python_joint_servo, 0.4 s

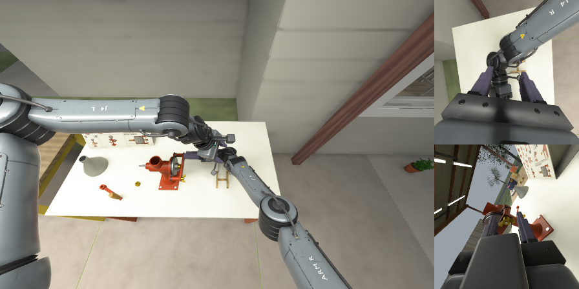R joints 56 -13 -101 21 11 67 118, 523 234 190, -21 98 0, 61 14 -78, 44. L joints 107 36 -108 112 -53 2 -109, 501 62 321, 23 -37 -90, -96 6 -27, 57. Torso joints 552. Base. Camera 227 15 830, 52 12 -85, 22 -98 0
right.servo_j([0.983, -0.222, -1.763, 0.360, 0.189, 1.165, 2.066])
right.gripper.move(0.044)
left.servo_j([1.875, 0.633, -1.881, 1.960, -0.933, 0.030, -1.900])
left.gripper.move(0.057)
torso.move(0.552)
base.move(0.000, 0.000, 0.000)

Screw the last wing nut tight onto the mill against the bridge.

right.servo_j([0.979, -0.231, -1.790, 0.344, 0.251, 1.164, 1.297])
